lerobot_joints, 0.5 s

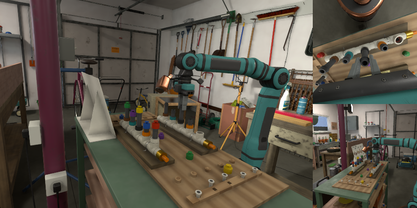R joints 18 -12 100 0 91 -10, 510 -142 165, 0 0 -100, 13 99 0, 25. Camera 1125 525 376, -55 -80 -22, -83 55 6
{"j1.pos": 17.6, "j2.pos": -11.9, "j3.pos": 100.5, "j4.pos": 0.1, "j5.pos": 91.1, "j6.pos": -10.0, "grip.pos": 23}

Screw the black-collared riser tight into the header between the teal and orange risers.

{"j1.pos": 17.7, "j2.pos": -11.8, "j3.pos": 100.5, "j4.pos": 0.1, "j5.pos": 91.2, "j6.pos": 58.0, "grip.pos": 1}
